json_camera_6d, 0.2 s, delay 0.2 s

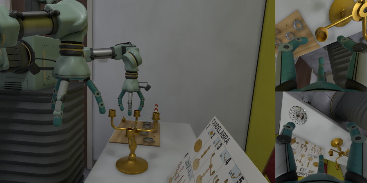R -176 54 553, -4 98 17, 10 -17 98, 142, tips 0 -82 147, 71 41 147, -71 41 147. L -34 86 984, -4 99 16, -3 16 -99, 86, tips 0 56 147, 42 -24 147, -41 -24 147. Base. Camera 464, 4 -98 -17
{"right": {"position": [-0.176, 0.054, 0.553], "rotation": [-0.994, -0.061, 0.091, 0.100, -0.168, 0.981], "gripper": 0.142, "thumb": [0.000, -0.082, 0.147], "index": [0.071, 0.041, 0.147], "middle": [-0.071, 0.041, 0.147]}, "left": {"position": [-0.034, 0.086, 0.984], "rotation": [0.999, 0.042, -0.026, -0.032, 0.161, -0.986], "gripper": 0.086, "thumb": [0.000, 0.056, 0.147], "index": [0.042, -0.024, 0.147], "middle": [-0.041, -0.024, 0.147]}, "base": [0.000, 0.000, 0.000]}

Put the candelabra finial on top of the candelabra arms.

{"right": {"position": [-0.176, 0.054, 0.553], "rotation": [-0.994, -0.061, 0.091, 0.100, -0.167, 0.981], "gripper": 0.142, "thumb": [0.000, -0.082, 0.147], "index": [0.071, 0.041, 0.147], "middle": [-0.071, 0.041, 0.147]}, "left": {"position": [-0.050, 0.085, 1.096], "rotation": [0.998, 0.041, 0.040, 0.032, 0.169, -0.985], "gripper": 0.053, "thumb": [0.000, 0.040, 0.147], "index": [0.025, -0.015, 0.147], "middle": [-0.025, -0.014, 0.147]}, "base": [0.000, 0.000, 0.000]}
